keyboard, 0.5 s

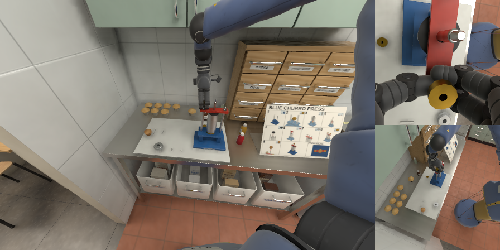R 87 366 575, 7 98 -18, -8 -18 -98, 0, tips 0 -10 158, 15 1 158, -15 0 158. Base. Head -14 40. Camera 632, 0 65 76, 100 0 0

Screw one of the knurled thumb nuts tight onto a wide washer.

> r1 s1 k3 j2
